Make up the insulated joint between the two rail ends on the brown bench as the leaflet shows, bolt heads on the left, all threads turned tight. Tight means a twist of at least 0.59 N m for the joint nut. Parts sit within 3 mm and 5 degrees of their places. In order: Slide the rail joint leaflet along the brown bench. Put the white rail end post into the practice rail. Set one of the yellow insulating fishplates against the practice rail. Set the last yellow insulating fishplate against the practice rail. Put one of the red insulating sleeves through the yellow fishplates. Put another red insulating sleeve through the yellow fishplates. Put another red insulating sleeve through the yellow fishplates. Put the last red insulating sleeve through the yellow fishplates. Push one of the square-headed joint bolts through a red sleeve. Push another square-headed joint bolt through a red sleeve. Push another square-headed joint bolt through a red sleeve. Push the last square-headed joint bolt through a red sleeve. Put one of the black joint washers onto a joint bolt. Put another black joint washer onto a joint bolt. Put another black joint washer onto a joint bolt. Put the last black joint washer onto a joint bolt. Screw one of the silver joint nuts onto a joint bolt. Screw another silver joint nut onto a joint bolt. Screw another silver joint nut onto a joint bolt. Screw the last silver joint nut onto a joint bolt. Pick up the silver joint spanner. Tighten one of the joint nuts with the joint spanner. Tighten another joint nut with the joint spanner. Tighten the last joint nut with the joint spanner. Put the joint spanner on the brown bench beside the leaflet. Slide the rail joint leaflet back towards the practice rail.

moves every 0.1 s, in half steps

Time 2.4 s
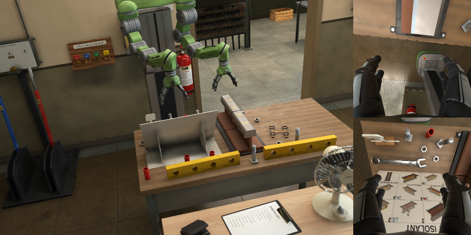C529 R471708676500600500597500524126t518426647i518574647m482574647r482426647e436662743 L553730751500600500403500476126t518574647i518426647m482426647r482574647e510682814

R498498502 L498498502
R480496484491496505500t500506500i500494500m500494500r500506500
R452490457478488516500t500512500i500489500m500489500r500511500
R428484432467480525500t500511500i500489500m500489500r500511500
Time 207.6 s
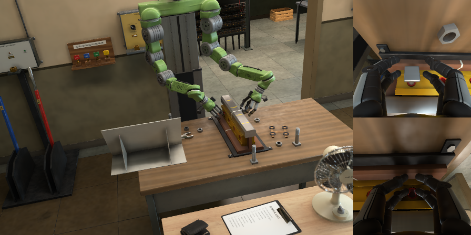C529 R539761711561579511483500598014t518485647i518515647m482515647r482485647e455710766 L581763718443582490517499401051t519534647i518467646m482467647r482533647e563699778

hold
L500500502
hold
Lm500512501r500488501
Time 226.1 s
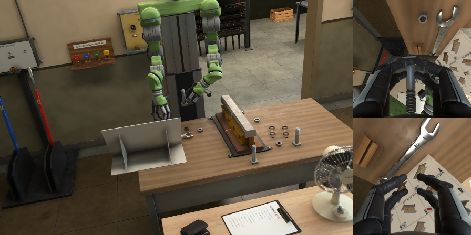C529 R450737669505597475582482445020t518482647i518518647m482518646r482482646e444696760 L488726703427568508500511401000t519510642i518500638m482483644r482511643e539692775

L623492480516486478500i500516490
L621492478517482474500
L621490480513476469500m500535480
L620486482511472467500
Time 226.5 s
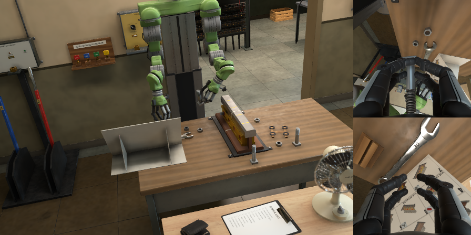C529 R450737669505597475582482445020t518482647i518518647m482518646r482482646e444696760 L516725698441580506518520404000t518510642i518500638m482483644r482511644e544686771

L622486488508470463500
L621484494502470458500
L620484504498470456500t500482490e509498513
Re500496498 L619482512497474453500e507512515
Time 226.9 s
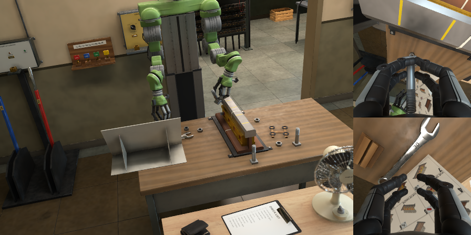C529 R450737669505597475582482445020t518482647i518518647m482518646r482482646e444696760 L541723697465594497543513410000t518510642i518500638m482483644r482511644e547683772

L619482520495478451500m500534480e504512519
Re500494498 L618484526497482451500e502514516
Re500496498 L615488534499486454500r500470480e502512516
L615492538502492456500
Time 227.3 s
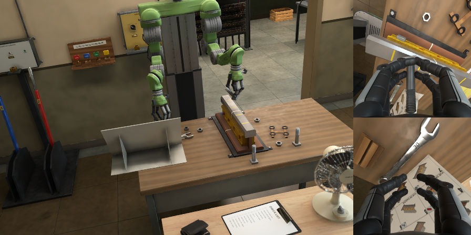C529 R450737669505597475582482445020t518482647i518518647m482518646r482482646e444695760 L563721701494600493554497416000t518510642i518500638m482483644r482511644e547686775

L615494540508496459500
L614498542514496461500e510510501
L614502542518498464500e512502499
Re500496498 L612510543522502466500e513506495
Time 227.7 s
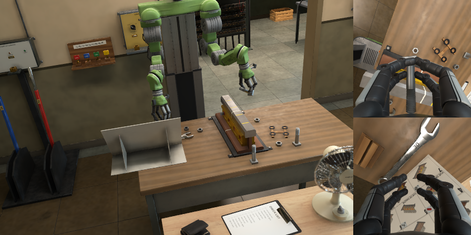C529 R450737669505597475582482445020t518482647i518518647m482518646r482482646e444695760 L590721710523597503553490416000t518510642i518500638m482483644r482511644e549688776

L602530546525504468500
L588554547525506470500
L562578544527508473500
L534596540525508472500m500534481
